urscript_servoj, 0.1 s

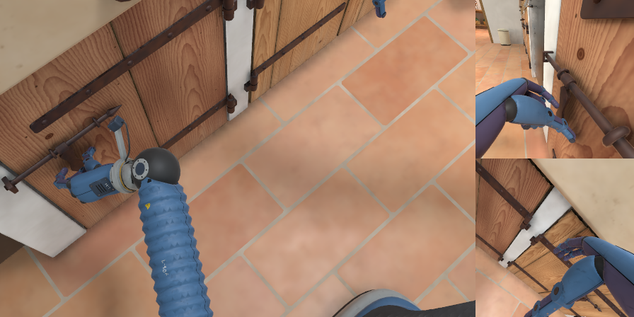R joints 43 55 -36 117 40 -77 43, 707 -349 695, 0 0 -100, 100 0 0, 116, tips 15 -27 139, 23 111 142, 6 111 142, -11 111 137. L joints 31 9 -30 77 -38 -76 140, 873 203 432, 74 0 -67, 0 -100 0, 33, tips 15 -6 144, 15 -73 142, 6 -35 80, -9 -32 70. Torso joints 220. Camera 393 182 1427, 26 -22 -94, -65 -76 0
servoj([0.7541, 0.9617, -0.6324, 2.0357, 0.6944, -1.3512, 0.7570]) # right
rq_move(0) # right
set_thumb([0.015, -0.027, 0.139]) # right
set_index([0.023, 0.111, 0.142]) # right
set_middle([0.006, 0.111, 0.142]) # right
set_ring([-0.011, 0.111, 0.137]) # right
servoj([0.5488, 0.1512, -0.5186, 1.3390, -0.6617, -1.3182, 2.4403]) # left
rq_move(182) # left
set_thumb([0.015, -0.006, 0.144]) # left
set_index([0.015, -0.073, 0.142]) # left
set_middle([0.006, -0.035, 0.080]) # left
set_ring([-0.009, -0.032, 0.070]) # left
set_torso([0.220])

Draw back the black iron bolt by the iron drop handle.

servoj([0.7554, 0.9596, -0.6332, 2.0343, 0.6935, -1.3521, 0.7567]) # right
servoj([0.5581, 0.1477, -0.5162, 1.3245, -0.6610, -1.3120, 2.4399]) # left
rq_move(185) # left
set_thumb([0.014, -0.006, 0.144]) # left
set_index([0.015, -0.074, 0.142]) # left
set_middle([0.006, -0.034, 0.081]) # left
set_ring([-0.009, -0.032, 0.071]) # left
